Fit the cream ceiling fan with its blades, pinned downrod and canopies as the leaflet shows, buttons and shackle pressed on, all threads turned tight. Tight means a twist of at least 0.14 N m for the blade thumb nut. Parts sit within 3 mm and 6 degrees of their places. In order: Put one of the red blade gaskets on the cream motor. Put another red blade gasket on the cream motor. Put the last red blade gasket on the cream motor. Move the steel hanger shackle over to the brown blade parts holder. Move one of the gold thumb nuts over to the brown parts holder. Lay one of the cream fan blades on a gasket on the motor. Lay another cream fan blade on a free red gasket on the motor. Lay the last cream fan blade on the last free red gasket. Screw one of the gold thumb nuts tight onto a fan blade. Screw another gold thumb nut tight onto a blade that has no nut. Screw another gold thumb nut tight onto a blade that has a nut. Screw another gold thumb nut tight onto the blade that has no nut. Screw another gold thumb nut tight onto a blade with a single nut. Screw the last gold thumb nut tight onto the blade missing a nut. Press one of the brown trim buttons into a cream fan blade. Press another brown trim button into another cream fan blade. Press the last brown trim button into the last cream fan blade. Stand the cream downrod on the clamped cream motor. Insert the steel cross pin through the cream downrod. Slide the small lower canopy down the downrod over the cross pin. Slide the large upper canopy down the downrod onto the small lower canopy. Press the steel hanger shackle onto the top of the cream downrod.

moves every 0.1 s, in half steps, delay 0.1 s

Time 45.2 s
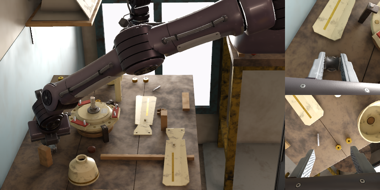C530 R496681628500600500416500555067e554581663 L426705536483582555595500530028e499604474

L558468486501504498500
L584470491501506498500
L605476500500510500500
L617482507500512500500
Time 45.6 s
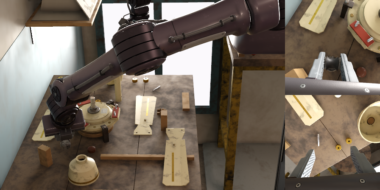C530 R496680628500600500416500555067e554581663 L441699534485582555596500527028e499596459

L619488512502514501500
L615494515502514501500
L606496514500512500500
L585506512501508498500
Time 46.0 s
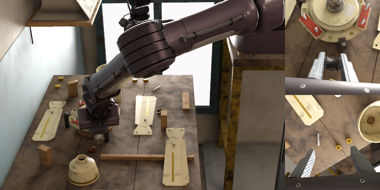C530 R496681628500600500416500555067e554581663 L463697536489582557598501518028e503591448

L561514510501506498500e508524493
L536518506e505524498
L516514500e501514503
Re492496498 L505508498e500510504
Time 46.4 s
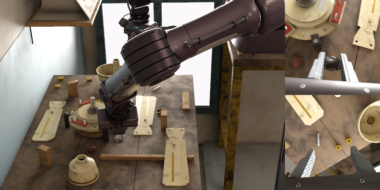C530 R496681628500600500416500555067e554581663 L477700539492582557599500514028e504594445

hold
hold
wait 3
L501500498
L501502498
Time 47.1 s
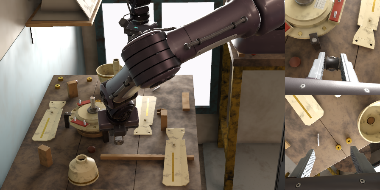C530 R496681628500600500416500555067e553580663 L478701539492582557599500514028e505595445

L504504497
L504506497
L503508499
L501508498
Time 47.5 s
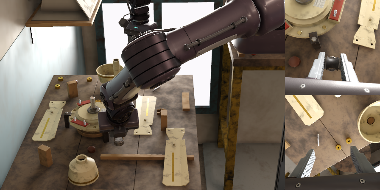C530 R496681628500600500416500555067e553580663 L478702539492582557599500514028e505596445

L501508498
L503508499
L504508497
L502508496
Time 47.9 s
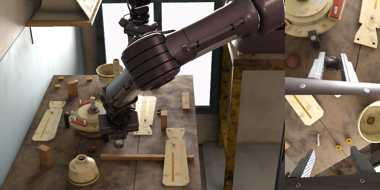C530 R496681628500600500416500555067e553580663 L478705539492582557599500514028e505597446

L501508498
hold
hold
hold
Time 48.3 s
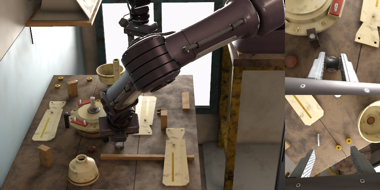C530 R496681628500600500416500555067e553580663 L478706539492582557599500514028e505598447

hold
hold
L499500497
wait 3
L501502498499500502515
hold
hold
